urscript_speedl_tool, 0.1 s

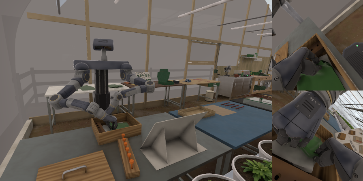R -164 526 945, 13 99 7, 88 -14 45, 0, tips 16 36 124, 22 49 125, 5 46 125, -13 47 122, -27 49 109. L -221 526 1053, 12 99 7, 88 -14 45, 0, tips 17 -40 124, 23 -52 126, 8 -51 127, -13 -47 122, -28 -49 109. Base. Camera 589, 1 23 97, 100 -3 0

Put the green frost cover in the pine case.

speedl(in_tool([0.002, -0.011, 0.007, 0.00, 0.00, 0.00]), a=5) # right
rq_move(255) # right
set_thumb([0.000, 0.000, 0.000]) # right
set_index([0.000, 0.000, 0.000]) # right
set_middle([0.000, 0.000, 0.000]) # right
set_ring([0.000, 0.000, 0.000]) # right
set_little([0.000, 0.000, 0.000]) # right
speedl(in_tool([0.001, -0.009, 0.007, 0.00, 0.00, 0.00]), a=5) # left
rq_move(255) # left
set_thumb([0.000, 0.000, 0.000]) # left
set_index([0.000, 0.000, 0.000]) # left
set_middle([0.000, 0.000, 0.000]) # left
set_ring([0.000, 0.000, 0.000]) # left
set_little([0.000, 0.000, 0.000]) # left
set_base([0.000, 0.000, 0.00])
